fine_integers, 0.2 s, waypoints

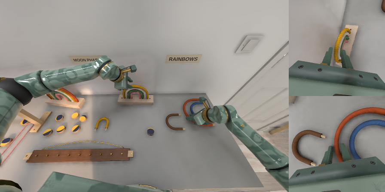R 507 -224 17, 39 32 -86, 64 -76 1, 26. L 574 157 183, 53 -25 -81, -85 -14 -51, 28. Base. Camera 160 12 553, 67 10 -74, 15 -99 0
50747,-22438,1715,-27032,-9902,-7314,2615,57441,15675,18288,-20645,19238,-8756,2781,0,0,0

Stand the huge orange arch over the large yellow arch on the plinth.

50691,-22464,1748,-27032,-9901,-7324,15,57437,15660,18274,-20643,19242,-8758,2781,-7,4,2
